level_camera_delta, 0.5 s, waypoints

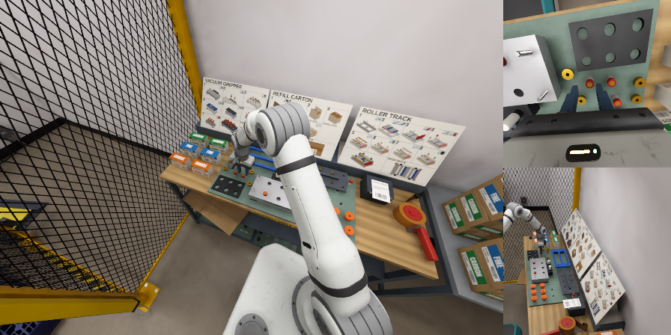R -44 709 529, 0 100 -1, -91 1 41, 33. Base. Camera 1573, 0 79 62, 100 0 0

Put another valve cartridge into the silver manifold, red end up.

R497539506500499501500 B500500500
